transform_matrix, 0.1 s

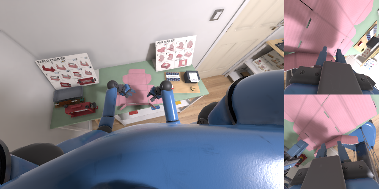R 398 -157 929, 16 33 -93, -59 -72 -36, 36. L 486 -16 898, 3 -57 -82, 24 -80 56, 31. Base. Camera 90 -13 1668, 42 -10 -90, -22 -97 0
right matrix: 0.794 -0.587 0.160 0.398 -0.603 -0.725 0.334 -0.157 -0.080 -0.361 -0.929 0.929; gripper: 0.036
left matrix: 0.971 0.238 0.030 0.486 0.213 -0.797 -0.565 -0.016 -0.110 0.555 -0.824 0.898; gripper: 0.031
base: 0.000 0.000 0.000

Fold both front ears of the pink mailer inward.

right matrix: 0.514 -0.835 0.198 0.383 -0.850 -0.463 0.252 -0.173 -0.118 -0.298 -0.947 0.929; gripper: 0.050
left matrix: 0.801 0.584 0.132 0.469 0.569 -0.675 -0.471 0.019 -0.186 0.452 -0.872 0.913; gripper: 0.051
